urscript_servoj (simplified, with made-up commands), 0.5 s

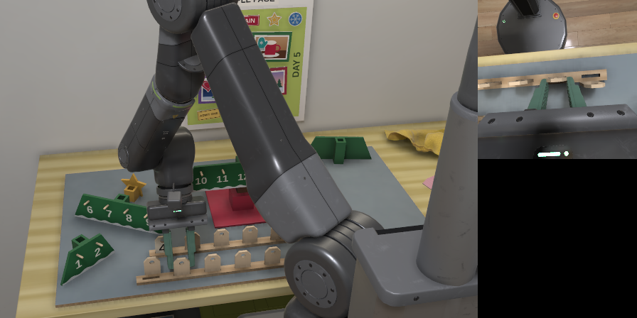R joints -36 48 99 16 52 -156, 361 198 39, -37 -1 -93, 0 100 -1, 30. Torso joints 504. Base. Camera -545 274 838, 83 -17 -53, -19 -98 1
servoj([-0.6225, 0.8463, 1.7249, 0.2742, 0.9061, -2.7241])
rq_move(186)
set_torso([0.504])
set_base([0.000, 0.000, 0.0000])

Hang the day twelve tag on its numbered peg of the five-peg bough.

servoj([-0.6197, 0.8104, 1.7322, 0.2756, 0.9246, -2.6974])
rq_move(255)
